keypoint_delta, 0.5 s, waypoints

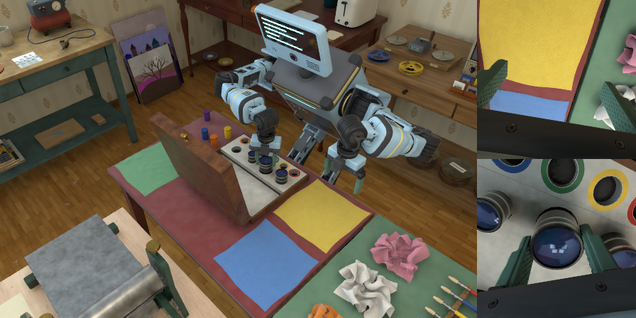R 64 1051 1133, 0 100 -1, 98 0 -21, 54. L 299 923 898, -1 100 0, 65 0 -76, 110. Base. Camera 1126, -3 67 74, 100 4 0

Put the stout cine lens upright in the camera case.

R500511501506500498493500501 L500500500 B500500500
